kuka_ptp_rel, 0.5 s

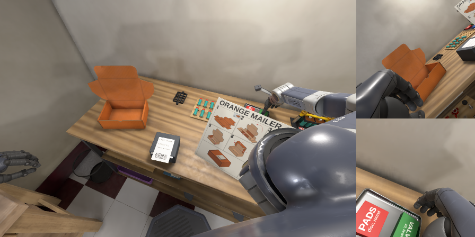R joints 85 90 -126 58 74 -33 58, 377 -730 52, 0 0 -100, 43 -90 0, 77, tips 15 1 124, 21 93 125, 4 93 125, -13 94 122, -28 94 107. L joints 86 73 -90 77 140 -69 -86, 465 334 177, 24 -44 -87, -42 76 -50, 5, tips 15 -37 124, 21 -57 125, 4 -57 125, -12 -58 122, -27 -59 109. Torso joints 605. Base. Head -26 50. Camera 101 -34 641, 57 -28 -77, -44 -90 0

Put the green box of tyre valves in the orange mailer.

R: PTP_REL {A1 0.70, A2 -4.17, A3 1.79, A4 0.32, A5 -7.61, A6 -0.32, A7 4.05}
R: GRIP(77.1)
L: PTP_REL {A1 0.00, A2 -0.35, A3 -0.21, A4 -0.22, A5 -0.15, A6 0.02, A7 -0.39}
L: GRIP(5.4)
SET_torso({t1 3.3})
